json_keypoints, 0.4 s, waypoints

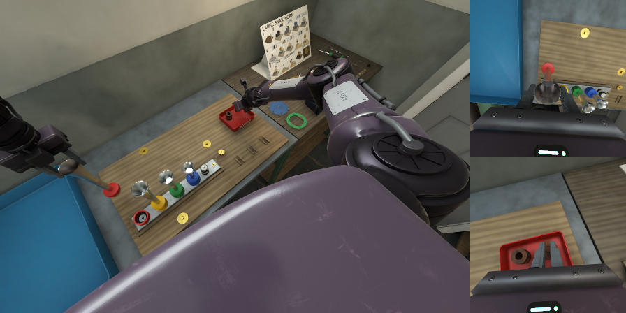R 684 -438 73, 64 -2 -77, -3 -100 -1, 9. L 544 221 315, 0 0 -100, 15 -99 0, 49. Camera 113 -38 752, 41 -28 -87, -55 -83 0
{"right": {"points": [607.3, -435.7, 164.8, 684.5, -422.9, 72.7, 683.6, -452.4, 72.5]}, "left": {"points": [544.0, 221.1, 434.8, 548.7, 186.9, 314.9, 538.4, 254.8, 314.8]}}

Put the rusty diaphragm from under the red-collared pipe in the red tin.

{"right": {"points": [607.4, -436.2, 134.5, 684.8, -428.1, 42.6, 684.1, -448.5, 42.5]}, "left": {"points": [544.6, 221.2, 434.9, 548.5, 191.6, 315.0, 539.6, 250.1, 314.9]}}
